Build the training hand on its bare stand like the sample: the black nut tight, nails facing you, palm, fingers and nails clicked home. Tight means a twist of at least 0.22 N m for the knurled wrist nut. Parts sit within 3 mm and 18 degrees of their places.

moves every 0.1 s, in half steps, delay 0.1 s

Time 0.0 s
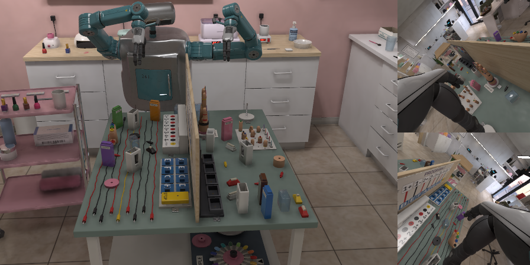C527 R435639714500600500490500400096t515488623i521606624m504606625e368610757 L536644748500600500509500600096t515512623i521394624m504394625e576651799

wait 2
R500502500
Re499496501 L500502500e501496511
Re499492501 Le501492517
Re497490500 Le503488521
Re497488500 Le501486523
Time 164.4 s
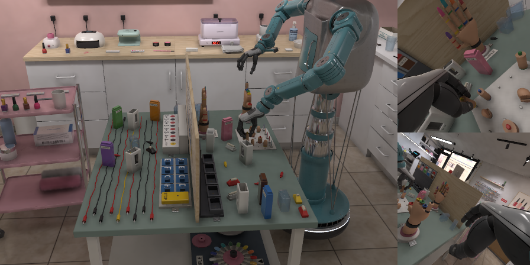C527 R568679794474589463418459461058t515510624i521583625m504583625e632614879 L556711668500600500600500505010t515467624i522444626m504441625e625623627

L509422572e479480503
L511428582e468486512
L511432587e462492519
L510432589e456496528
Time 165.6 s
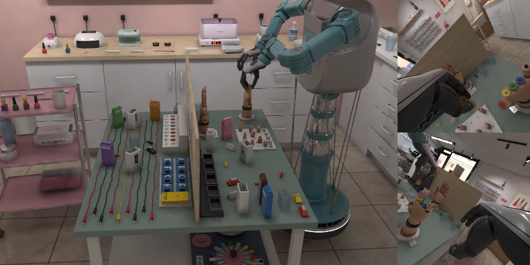C527 R568679794474589463418459461058t515510624i521583625m504583625e632615879 L563674721500600500600500505009t515467624i522446625m504441626e598621650

L510510573e474518568
L507514552
L505512531503500500500
L502506513
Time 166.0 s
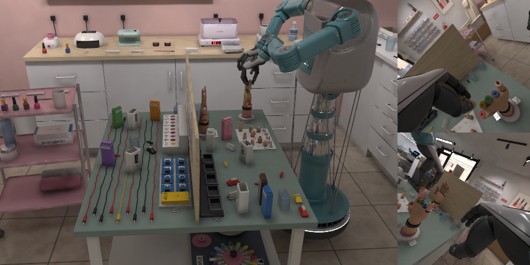C527 R568679794474589463418459461058t515510624i521583625m504583625e632615879 L565676737500600499600500505009t515467624i522446625m504441626e593625665

hold
L500500500
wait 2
L501504501496500502500
L500508503495500503500
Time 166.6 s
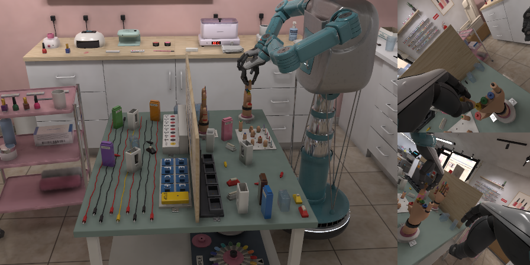C527 R568679794474589463418459461058t515510624i521583625m504583625e632614879 L565676739500600500600500505009t515467624i522446625m504441626e592626667

L500512506495500503500t502489497i499504499m500506498
L500512506496500504500
L502512504496500504500
L502510504496500504500
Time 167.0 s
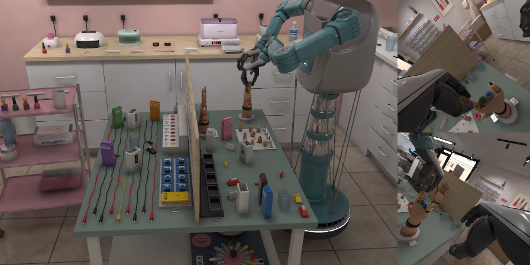C527 R568679794474589463418459461058t515510624i521583625m504583625e632614879 L566679740497600497600503505009t516466624i521445626m504441626e592627669

L500512503
L501512501
L500512500
L500510500
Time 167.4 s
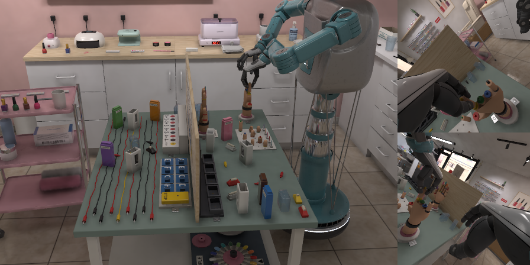C527 R568679794474589463418459461058t515510624i521583625m504583625e632614879 L566681740496600495600505505009t516466624i521445626m504441626e592628670

L500506500
Lt500490497m500506497
hold
hold
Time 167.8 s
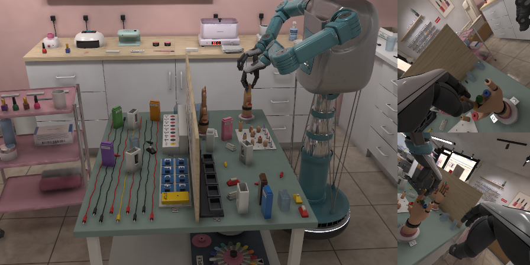C527 R568679794474589463418459461058t515510624i521583625m504583625e632614879 L566682740496600495600505505009t516466624i521445626m504441626e593628670

Lt500493498i500504499m501504498
Lt500498500i500501500m500501500
Lt500501500i500499500m500499500
Lt500501500i500498500m500499500
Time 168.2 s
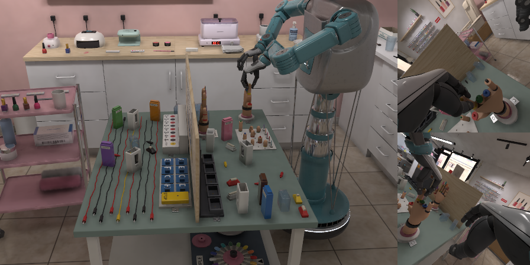C527 R568679794474589463418459461058t515510624i521583625m504583625e632614879 L566682740496600495600505505009t516467624i521444626m504441626e593628670

Lt500502500i500498500m500498500
Lt500502500i500497500m500498500
Lt500504500i500493500m500495500
Lt500503500i500493500m500496500
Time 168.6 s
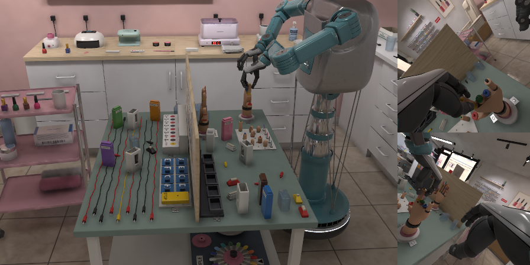C527 R568679794474589463418459461058t515510624i521583625m504583625e632614879 L566682740496600495600505505014t516469625i521442626m503439626e593628670

Lt499500500
Lt499499500m501500500
hold
hold
L500496500
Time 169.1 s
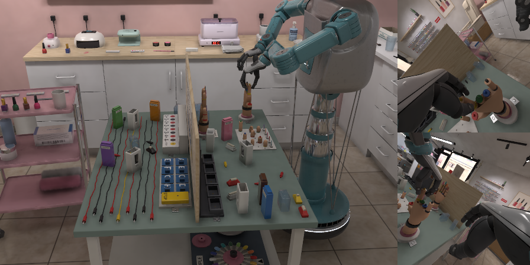C527 R568679794474589463418459461058t515510624i521583625m504583625e632614879 L566682740496600495600505505021t515471625i521435626m504435626e593629670

L499490499505500494500
L499482499509500490500
L499478499
L500478500
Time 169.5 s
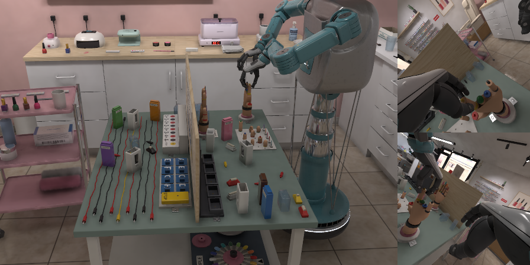C527 R568679794474589463418459461058t515510624i521583625m504583625e632614879 L566680740499600499600501505021t515471625i521435626m504435626e593628669

L500486500
hold
hold
Lt500499500i500503500m500502500
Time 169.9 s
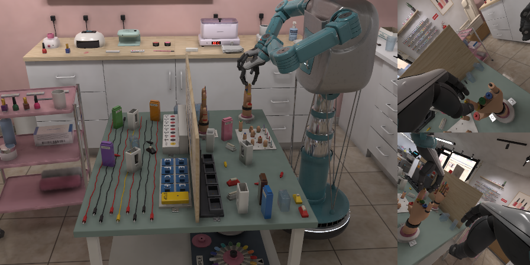C527 R568679794474589463418459461058t515510624i521583625m504583625e632614879 L566677740500600499600500505021t515471625i521435626m504435626e592626668

Lt500494500i500507500m500506500
Li500507500
Lt500495500i500508499m500506499
Lt500495499i500508499m500506499
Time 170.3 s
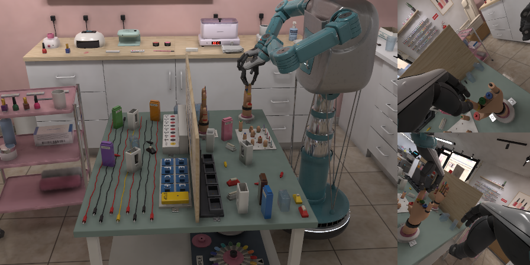C527 R568679794474589463418459461058t515510624i521583625m504583625e632614879 L566677740500600499600500505009t515466625i521443626m504441626e592626668

Lt500495500i500507500m500501500
Lt500495500
Lt500497499i499502499m500502499
Lt500495498i499503498m500505498
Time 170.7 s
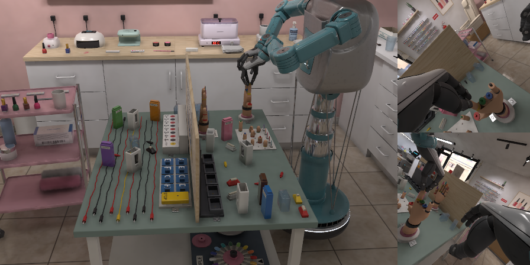C527 R568679794474589463418459461058t515510624i521583625m504583625e632614879 L566677740500600499600500505002t516462625i522449626m504442626e592626668

L501504499t500495497m500504498e499496499
L500508500t500494497i500502498e499496499
L501512499t500493497i500503498m500504498
L503516500t501492498
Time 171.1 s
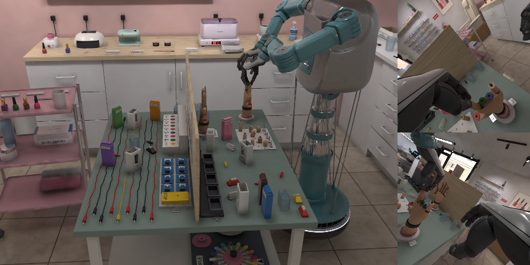C527 R568679794474589463418459461058t515510624i521583625m504583625e632614879 L565677740500600499600500505001t516462623i521450624m504443625e592626668

L504520498t501491498i499504499
L504524496t501490497i499505499m500505499
L504528496
L504530496t501489496i500506497m501506498
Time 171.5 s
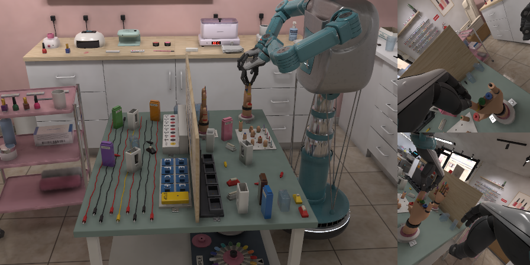C527 R568679794474589463418459461058t515510624i521583625m504583625e632614879 L565678740499600500600501505000t515461624i521450625m503442625e592626668

Lt502488495i500507496
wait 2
L505528497t501487496
L504518498t501490497i499503499m500505499
L503508500t500500499i500494501m500498500
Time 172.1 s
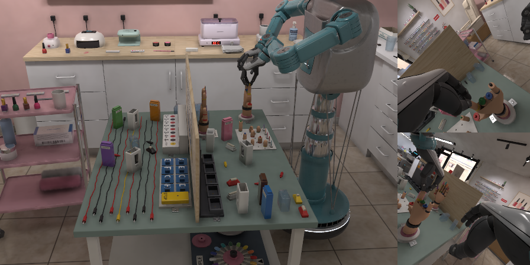C527 R568679794474589463418459461058t515510624i521583625m504583625e632615879 L565678740499600500600501505000t515461623i522451624m504442624e592626668

L503506500t500510501i501485501m500492500
L501502499t500513502i501483502m500491501
L500488497t499515502i499486501m501491501
L498472493t500508501i499494501m500496501
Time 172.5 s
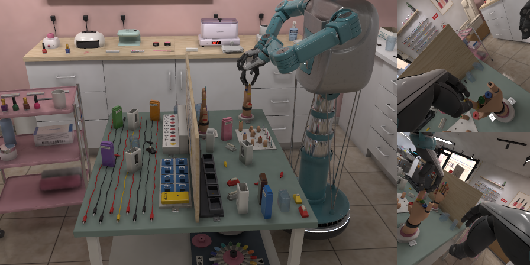C527 R568679794474589463418459461058t515510624i521583625m504583625e632615879 L566678740500600499600500505016t516468624i522438625m504436625e592626668

L494474471t500502500i499499500m500499500
L491490444t500499500e514482445
L488518423e528488426
L487542412e540498421
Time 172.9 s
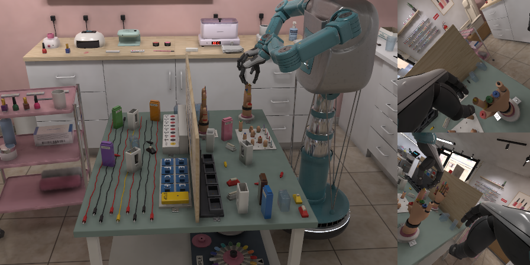C527 R568679794474589463418459461058t515510624i521583625m504583625e632614879 L565674734500600499600500505028t515475624i521432626m504432625e593624662

L486556407e549504420
L487560406501500499500e552504426
L487560406e554502433
L487560406e552498442
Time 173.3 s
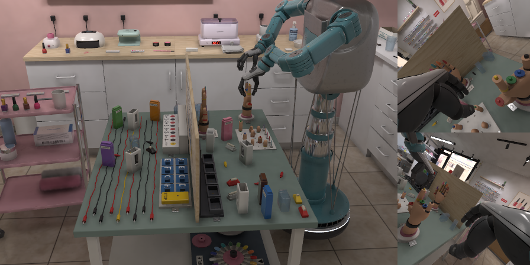C527 R568679794474589463418459461058t515510624i521583625m504583625e632614879 L562684715501600500600499505027t515474624i521432626m504432625e603624646

L486558407
L487558409
L487558409
L487558409
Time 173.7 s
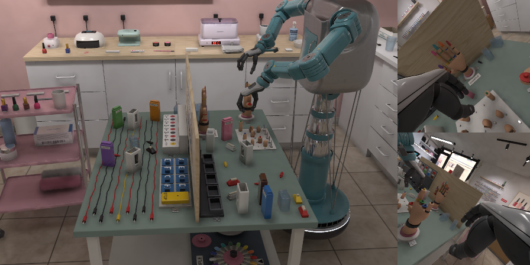C527 R568679794474589463418459461058t515510624i521583625m504583625e632614879 L559698694501600500600499505027t515474624i521432626m504432625e616623633

L488552417
L490544430500500500500
L491534447e509496492
L493524459
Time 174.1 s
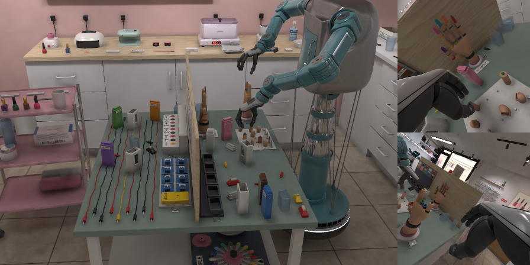C527 R568679794474589463418459461058t515510624i521583625m504583625e632614879 L556707679501600500600499504027t515474624i521432626m504432625e620624629

L496514478
hold
hold
hold
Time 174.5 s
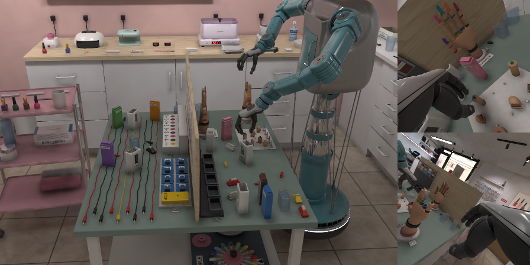C527 R568679794474589463418459461058t515510624i521583625m504583625e632614879 L556711673501600500600499505027t515474624i521432626m504432625e621623629

hold
L498506514
L496516526
L497528521
L498536509
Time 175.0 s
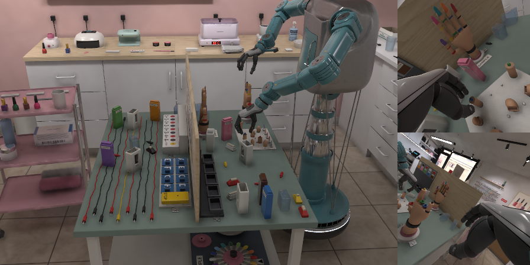C527 R568679794474589463418459461058t515510624i521583625m504583625e632614879 L555712676501600500600499504027t515474624i521432626m504432625e620625630

L500532503
L500524500
hold
L500504500
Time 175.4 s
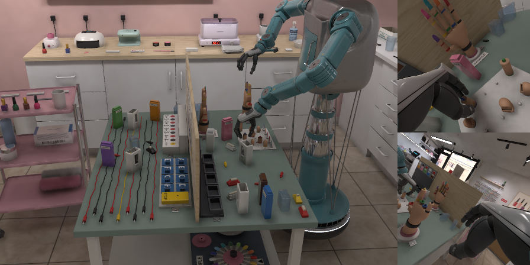C527 R568679794474589463418459461058t515510624i521583625m504583625e632614879 L555719677501600500600499505027t515474624i521432626m504432625e619629633

hold
hold
Lt500495500i500506500m500505500
hold
Lt500495500i500506500m500505500
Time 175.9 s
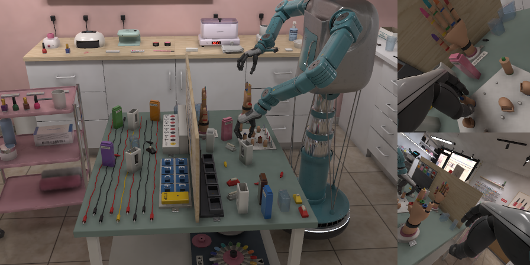C527 R568679794474589463418459461058t515510624i521583625m504583625e632614879 L555719677501600500600499505022t515472625i521436626m504434625e619629633

Lt500495500i500506500m500505500
Lt500495500i500506500m500505500
Lt500495500i500507500m500505500
Lt500498499i500503499m500501499
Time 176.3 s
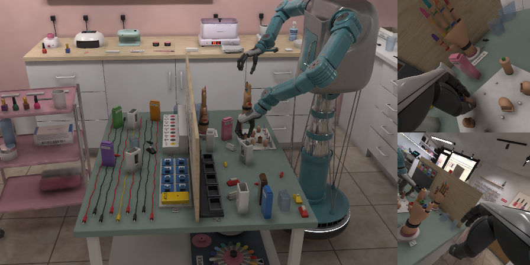C527 R568679794474589463418459461058t515510624i521583625m504583625e632614879 L555719677501600500600499505012t515468625i521442626m504440626e619629633

Lt500493498i500505498m500501499
Lt501489496i500506497m500502498
Lt501488496i499507497
L500492503t501491497i499505498
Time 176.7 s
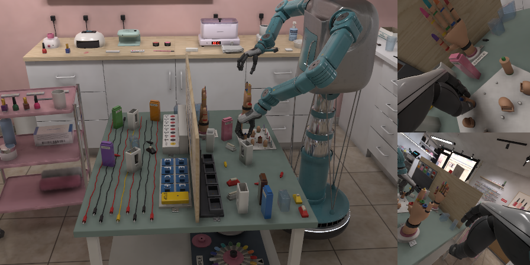C527 R568679794474589463418459461058t515510624i521583625m504583625e632614879 L555719677501600500600499505010t515466624i521443626m504440625e619629633

L500474506t501494498
L502454515
L505436531i500505498
L507424549e487474497
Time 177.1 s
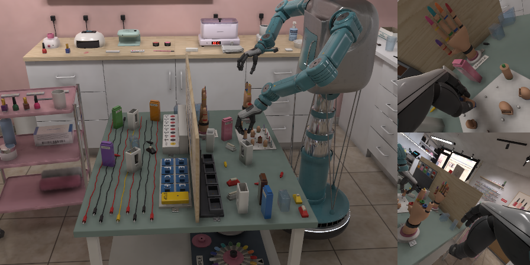C527 R568679794474589463418459461058t515510624i521583625m504583625e632614879 L555713679501600500600499505010t515466624i521443626m504440625e619627632

L507416562e478474504
L510414570500500500500t501492498e472478510
L509412575t501491497i499506498m501503499e467482516
L509412575t501490497m501504499e462482522
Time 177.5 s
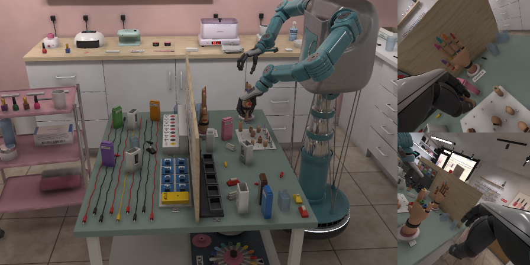C527 R568679794474589463418459461058t515510624i521583625m504583625e632614879 L557695693501600500600499505010t515466624i521443625m504440625e616622632

L510412573500500500500e456480528
L510410573t501494499i500505499m500503499e453478536
L510412573t501493498i500505498e450480544
L511416579500500500500t501492498i500506498e445478553
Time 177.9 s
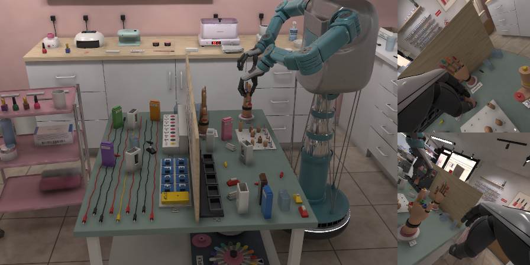C527 R568679794474589463418459461058t515510624i521583625m504583625e632615879 L559676708500600500600500505010t515467624i521443626m504440625e607618638

L511426587e442480566
L512442596t501493498i499504499e441488582
L514462605500500500500e444496597
L515486610t501492498i499505498e451506606
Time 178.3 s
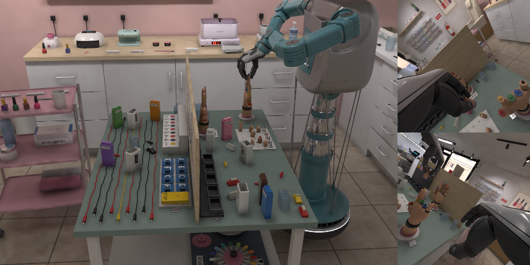C527 R568679794474589463418459461058t515510624i521583625m504583625e632614879 L562662726500600500600500505010t515466624i521443626m504440625e595614652

L514508611i500506498e464516610
L512532596t501491498m500504499e480526595
L509556569t501490497i500506498e494534570
L505564539m500504498e504534538
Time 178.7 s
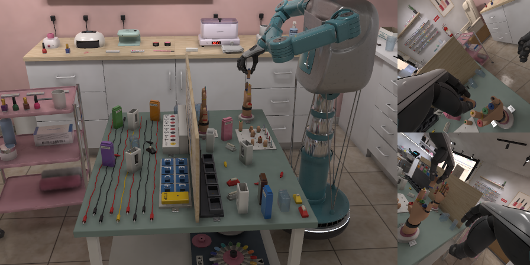C527 R568679794474589463418459461058t515510624i521583625m504583625e632614879 L565666748500600500600500505010t515466624i522443625m504440625e588617673

L504556517e507530517
L502538504501500501500e506518502
hold
hold
